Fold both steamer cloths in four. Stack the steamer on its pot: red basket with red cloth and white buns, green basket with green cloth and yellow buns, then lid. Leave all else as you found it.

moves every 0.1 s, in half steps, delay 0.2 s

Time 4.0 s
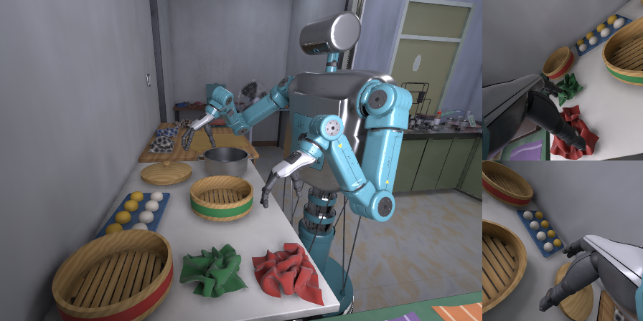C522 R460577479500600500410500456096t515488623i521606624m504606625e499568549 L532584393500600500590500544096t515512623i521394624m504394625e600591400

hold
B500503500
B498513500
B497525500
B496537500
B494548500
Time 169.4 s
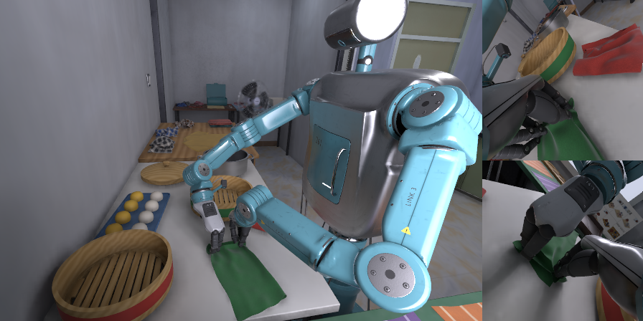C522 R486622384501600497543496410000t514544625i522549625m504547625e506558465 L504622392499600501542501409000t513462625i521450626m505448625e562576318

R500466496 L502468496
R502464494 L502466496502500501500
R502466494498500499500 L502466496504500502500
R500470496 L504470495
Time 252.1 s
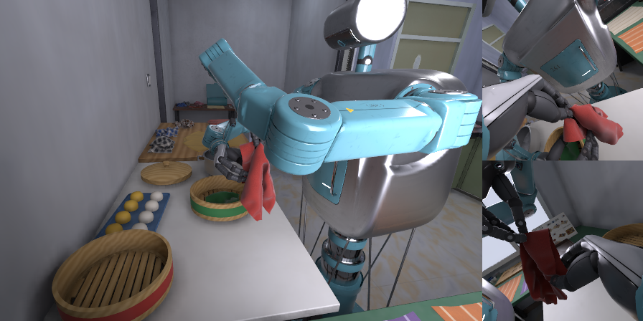C522 R507570401583534455453500412018t516528625i521560626m504562625e511555508 L514546399503600502416503445000t516461625i521450626m505454625e524523332

Rt499505500i500493499m500495500
Rt499505500i500492499m500495500
Rt500506500m500495500
Rt500506500i500496499m500494500
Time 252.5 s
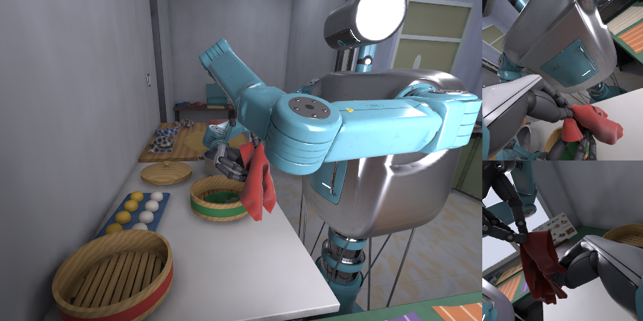C522 R507570401583534455453500412005t515533625i521552626m504556626e511555508 L514546399503600502416503445000t516461625i521450626m505454625e524523332

Rt500506500m500494500
Rt500508499m500494499
Rt501509498i500496499m500498499
Rt502519493i499488495m500495497
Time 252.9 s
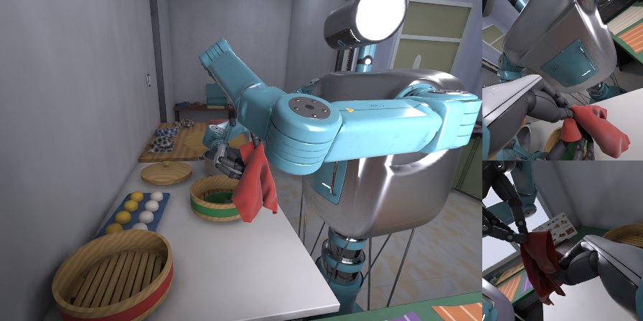C522 R507570401583534455453500412000t514536626i521549625m504549626e511555508 L514546399503600502416503445000t516461625i521450626m505454625e524523332

Rt503529488i497481491m501492495
Rt504531486i496479490m501491495
Ri495480490
Rm500491495
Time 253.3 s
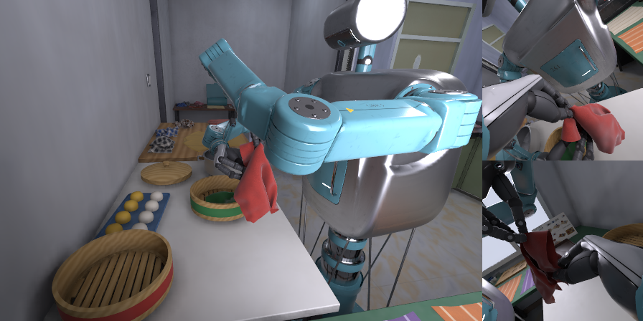C522 R507570401583534455453500412000t515539625i523549625m505548625e511555508 L514546399503600502416503445000t516461625i521450626m505454625e524523332

hold
hold
hold
hold
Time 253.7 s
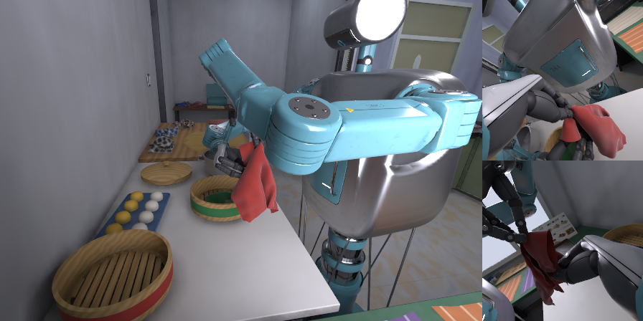C522 R507570401583534455453500412000t515539625i522549625m507548625e511555508 L514546399503600502416503445000t516461625i521450626m505454625e524523332

hold
hold
hold
hold
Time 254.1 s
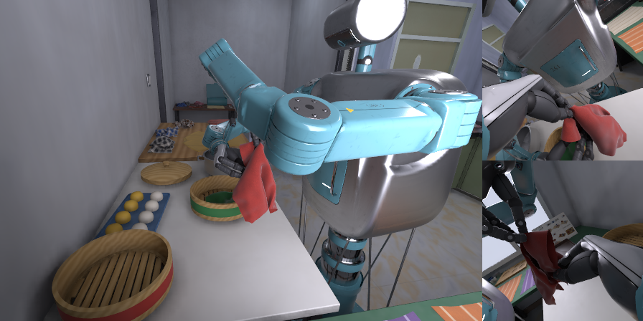C522 R507570401583534455453500412000t515539625i522549625m507548625e511555508 L514546399503600502416503445000t516461625i521450626m505454625e524523332

hold
hold
hold
hold
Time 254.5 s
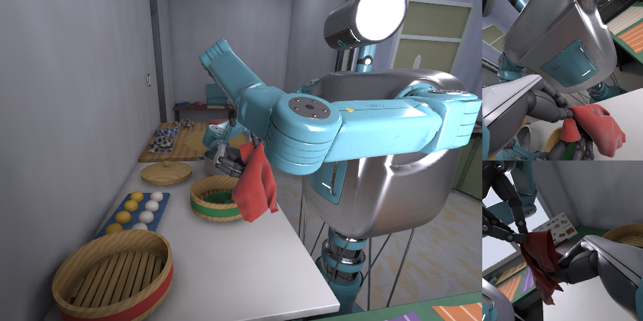C522 R507570401583534455453500412000t515539625i522549625m507548625e511555508 L514546399503600502416503445000t516461625i521450626m505454625e524523332

hold
hold
hold
hold
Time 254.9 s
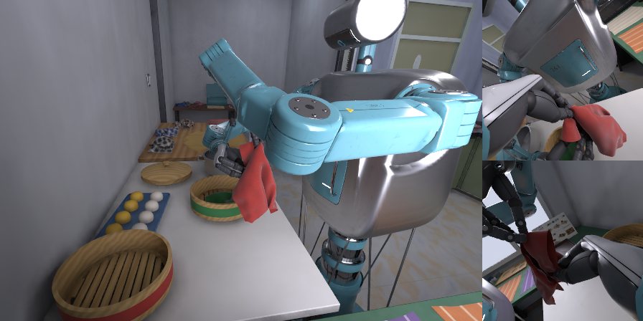C522 R507570401583534455453500412000t515539625i522549625m507548625e511555508 L514546399503600502416503445000t516461625i521450626m505454625e524523332

hold
hold
hold
hold
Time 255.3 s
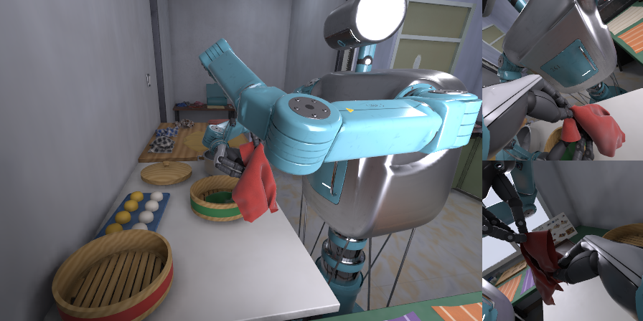C522 R507570401583534455453500412000t515539625i522549625m507548625e511555508 L514546399503600502416503445000t516461625i521450626m505454625e524523332

hold
hold
hold
hold
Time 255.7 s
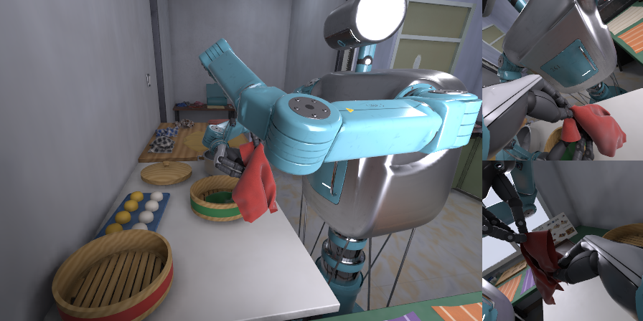C522 R507570401583534455453500412000t515539625i522549625m507548625e511555508 L514546399503600502416503445000t516461625i521450626m505454625e524523332

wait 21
R494496508502500501500 L500502500502496501500
R487492516503500503500 L500502500506494502500
R480488520503500508500 L498502499505492504500
R480484520505500509500 L499502497507490505500
R479480524507500509500 L498502499507488505500
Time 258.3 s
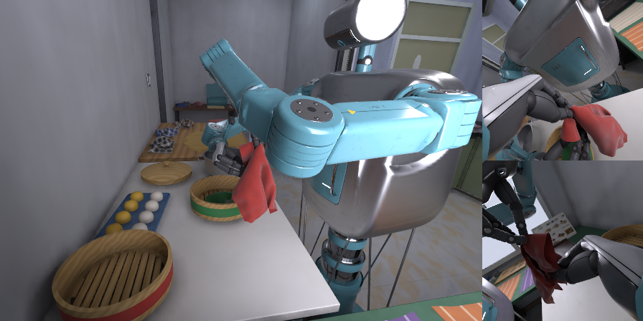C522 R505569403582536456453500412000t515539625i522549625m507548625e511553509 L514546399502600504418504443000t516461625i521450626m505454625e524524330

R479476524506500511500 L500504500508488506500e511502474
R479472524507500514500 L500504500508486506500
R479468524508500517500 L501504498508486508500
R479460524510500517500e492454514 L498506499509484508500
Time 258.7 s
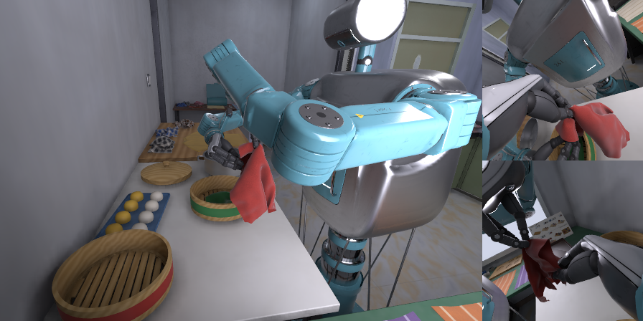C522 R501565408579544457452500412000t515539625i522549625m507548625e510549511 L514547399497600509423503437000t516461625i521450626m505454625e526525326

R478456525511500520500e494450515 L497506501511482509500
R480450520511500520500e493450512 L497506501511482509500
R487450516512500523500 L499508502509484510500
R492452509512500523500 L497510501509484510500
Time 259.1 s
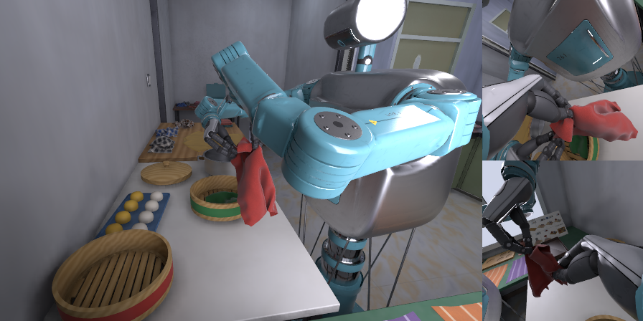C522 R496558413572557461452500412000t515539625i522549625m507548625e509540515 L513548399489598515431503428000t516461625i521449626m505454625e529527320

R498454504512500523500 L497510503509484510500
R503460499513500521500 L497510503509486510500
R503462497513500521500 L497510501507488509500
R503466497511500520500 L497512501507490509500
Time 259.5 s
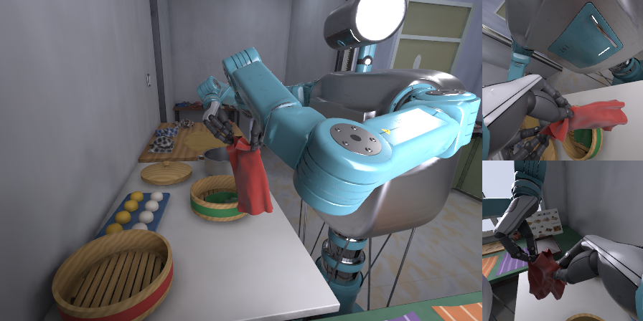C522 R494548415562571466452500412000t515539625i522549625m507548625e507531516 L512550400480596519439503421000t516461625i521449626m505454625e532529315

R506470496509500519500 L497512503507490509500
R506474496508500517500 L498510504506492507500
R506476496507500514500 L499510502504492506500
R503484497505500509500 Lt502470486
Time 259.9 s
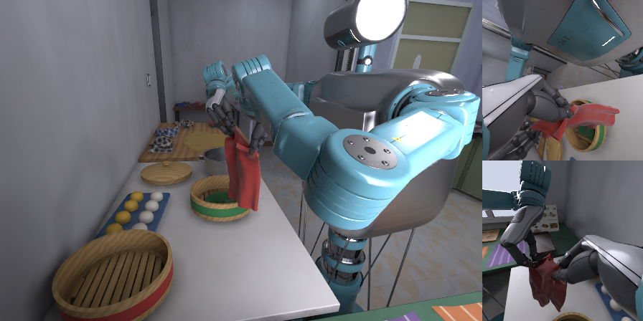C522 R495542414551581472452500412000t515539625i522549625m507548625e506524515 L511552401472594522445503416000t517461625i521449626m505454625e535532312

L500504500
hold
hold
hold
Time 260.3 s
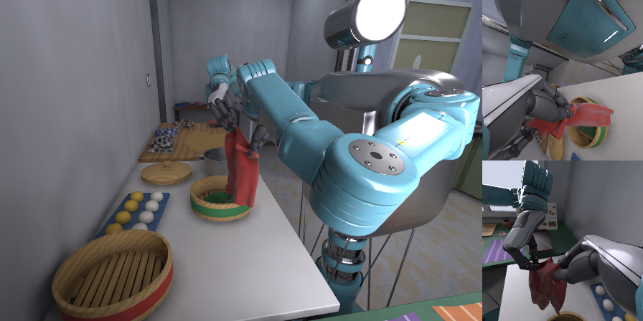C522 R496540414546585475452500412000t515539625i522549625m507548625e505521514 L511552401469593523448503415000t517460625i521449626m505455624e537533311

hold
hold
hold
hold
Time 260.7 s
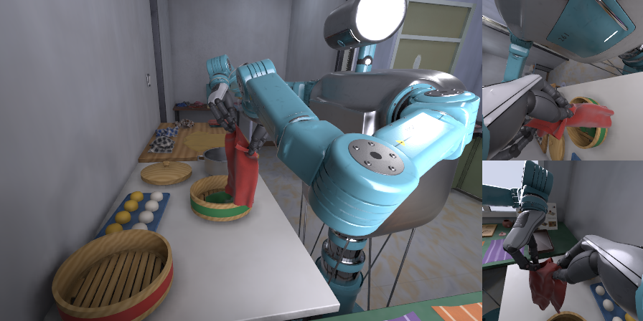C522 R496540414547585475452500412000t515539625i522549625m507548625e505521514 L511552401469593523448503415000t517460625i521449626m505455624e537533311

hold
hold
hold
hold
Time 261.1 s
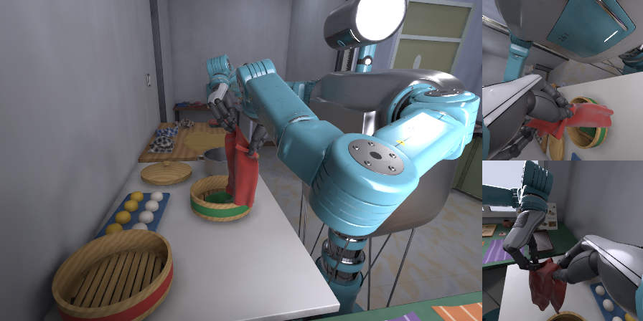C522 R496540414547585475452500412000t515539625i522549625m507548625e505521514 L511552401469593523448503415000t517460625i521449626m505455624e537533311

Lt501476489i498514493m500503497
Lt499496497i500497500m499489501
Lt499517499i501482500m500477502
Lt499522500i503479499m500473502
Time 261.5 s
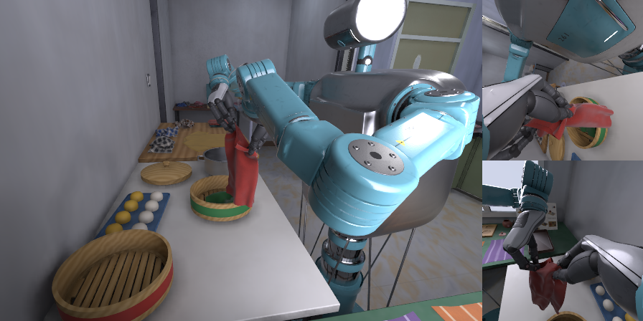C522 R496540414547585475452500412000t515539625i522549625m507548625e505521514 L511552401469593523448503415000t516460625i519448626m504454624e537533311

R499498502 Lt499522500i501480499m501478500
Lt500510500i500489499m500490499
Li500497500
hold
